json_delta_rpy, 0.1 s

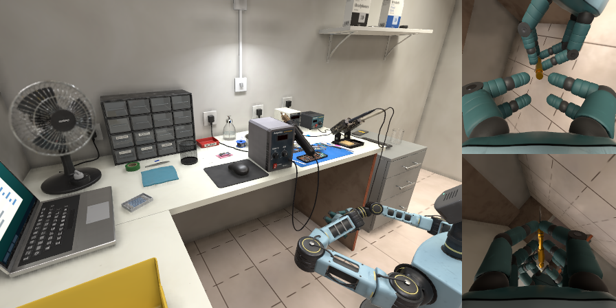R 524 -32 379, 36 86 -35, -74 4 -67, 0, tips 18 -7 130, 19 7 129, -19 14 131, -19 -8 131. L 489 12 403, 62 -33 -71, -78 -36 -51, 22, tips 19 19 109, 19 -19 109, -19 -19 109, -19 19 109. Base. Camera -143 908 1214, 83 -41 -39, -45 -89 -2

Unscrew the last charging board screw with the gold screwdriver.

{"right": {"thumb": {"thumb_x": 0.0, "thumb_y": 1.1, "thumb_z": -0.2}, "index": {"index_x": 0.0, "index_y": -0.8, "index_z": -1.2}, "middle": {"middle_x": 0.0, "middle_y": -1.1, "middle_z": -0.8}, "ring": {"ring_x": 0.0, "ring_y": 1.2, "ring_z": -0.6}}, "left": {"position": {"x": 2.4, "y": -2.1, "z": -3.3}, "rotation": {"roll": -0.6, "pitch": 0.2, "yaw": 0.6}, "grip": 0.19}}
